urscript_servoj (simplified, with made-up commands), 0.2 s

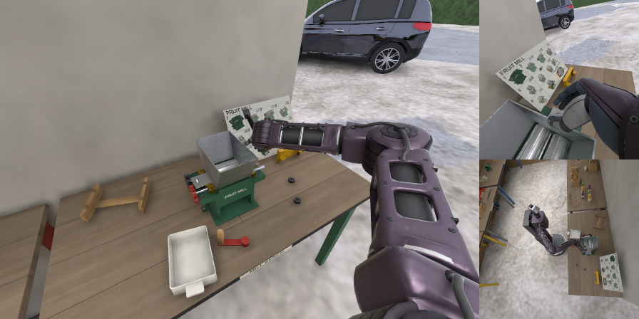R joints 98 61 -109 94 42 -61 152, 621 -364 297, 70 24 -67, 16 -97 -18, 20, tips 13 23 104, 18 56 105, 3 56 105, -10 56 102, -23 58 92. Torso joints 757. Base. Head -29 38. Camera 126 -45 690, 68 -38 -62, -49 -87 0
servoj([1.7100, 1.0685, -1.9096, 1.6431, 0.7329, -1.0730, 2.6583])
rq_move(190)
set_thumb([0.013, 0.023, 0.104])
set_index([0.018, 0.056, 0.105])
set_middle([0.003, 0.056, 0.105])
set_ring([-0.010, 0.056, 0.102])
set_little([-0.023, 0.058, 0.092])
set_torso([0.757])
set_base([0.000, 0.000, 0.0000])
set_head([-0.5076, 0.6718])

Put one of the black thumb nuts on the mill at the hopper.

servoj([1.7071, 1.0647, -1.9092, 1.6353, 0.7333, -1.0686, 2.6570])
set_middle([0.003, 0.057, 0.106])
set_little([-0.024, 0.058, 0.092])
